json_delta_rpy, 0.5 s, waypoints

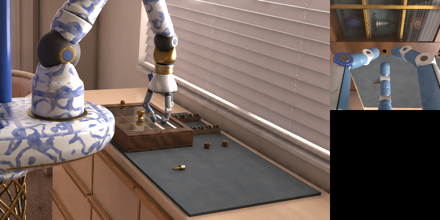R 425 103 109, -1 -2 -100, 87 -50 0, 23, tips 0 -20 146, 17 10 146, -17 9 147. Base. Camera -324 -1386 614, 44 86 -27, 90 -44 7

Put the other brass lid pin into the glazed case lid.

{"arm": {"position": {"x": 0.2, "y": 0.4, "z": 5.0}, "rotation": {"roll": 1.4, "pitch": -0.5, "yaw": 0.0}, "thumb": {"thumb_x": 0.0, "thumb_y": 0.6, "thumb_z": 0.1}, "index": {"index_x": 0.1, "index_y": -0.7, "index_z": 0.1}, "middle": {"middle_x": -0.1, "middle_y": -0.2, "middle_z": -0.3}}, "base": {"forward": 0.0, "left": 0.1, "turn_left": 0.0}}
